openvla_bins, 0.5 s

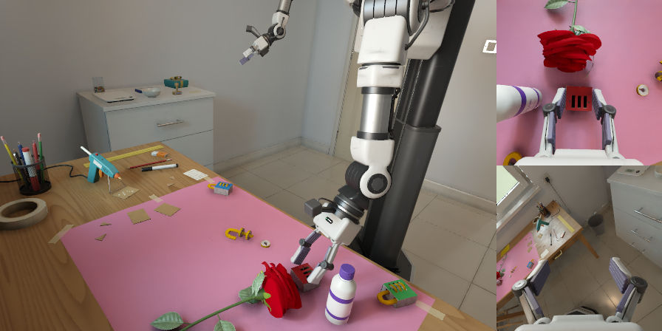R -28 -491 1390, -75 65 -14, -20 -2 98, 96. L 120 209 616, -52 84 13, -44 -40 81, 46. Camera 479, 5 -91 -42

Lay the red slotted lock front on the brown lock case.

128 128 128 128 128 128 255 129 129 128 128 128 128 162
